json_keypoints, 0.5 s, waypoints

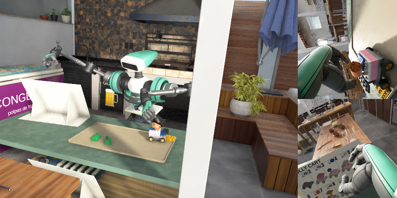R 580 -421 339, 20 80 -57, 97 -25 -1, 22, tips 16 21 106, 17 73 107, 6 44 74, -10 40 66, -22 39 59. L 521 420 106, -3 81 -59, -100 -5 -1, 28, tips 15 -17 124, 15 -77 125, 6 -43 74, -10 -40 66, -22 -39 60. Base. Camera 1620 1020 568, -83 -49 -25, -53 85 7
{"right": {"points": [556.0, -516.4, 407.8, 559.3, -415.5, 339.6, 600.3, -426.0, 339.1], "thumb": [16.4, 21.1, 106.3], "index": [16.7, 73.2, 107.2], "middle": [6.4, 43.5, 74.2], "ring": [-9.9, 40.4, 65.9], "little": [-21.7, 39.1, 59.5]}, "left": {"points": [524.0, 323.0, 175.8, 496.4, 419.1, 105.3, 544.9, 421.3, 106.0], "thumb": [14.8, -16.6, 124.1], "index": [15.3, -76.9, 125.4], "middle": [6.2, -43.4, 74.2], "ring": [-9.8, -40.2, 66.0], "little": [-21.6, -39.1, 59.9]}, "base": [0.0, 0.0, 0.000]}

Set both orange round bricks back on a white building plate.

{"right": {"points": [555.8, -516.3, 407.2, 559.7, -415.6, 338.6, 601.0, -426.6, 338.2], "thumb": [16.4, 20.9, 106.3], "middle": [6.3, 43.2, 74.2], "ring": [-9.9, 40.4, 66.0], "little": [-21.5, 39.1, 58.9]}, "left": {"points": [524.7, 322.9, 157.4, 497.4, 419.0, 86.8, 545.3, 421.2, 87.5], "thumb": [14.7, -18.1, 124.1], "index": [15.1, -76.4, 125.5], "middle": [6.0, -44.0, 74.5], "ring": [-10.2, -40.1, 65.8], "little": [-20.6, -39.2, 58.8]}, "base": [-0.1, 0.0, 0.000]}
